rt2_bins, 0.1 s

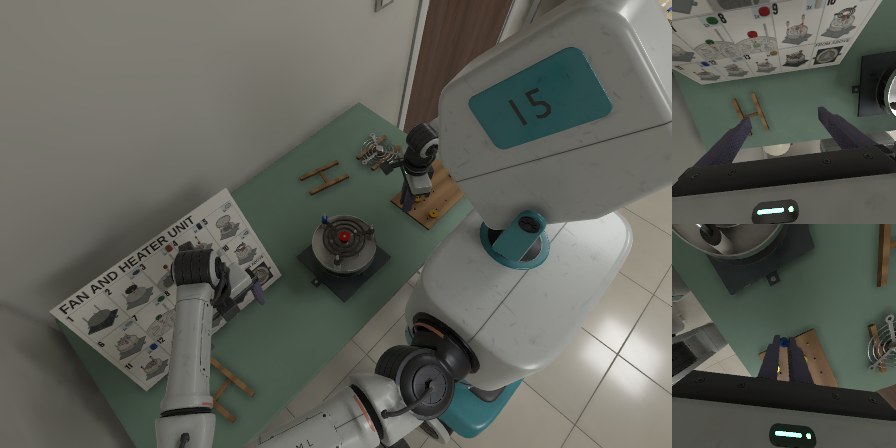R 358 -191 896, 0 0 -100, 82 -57 0, 15. L 391 363 999, 0 0 -100, 0 -100 0, 124. Camera 59 388 1809, 37 -37 -85, -71 -71 0

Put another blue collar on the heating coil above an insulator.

0 128 145 142 128 128 128 255 128 128 128 128 128 128 7
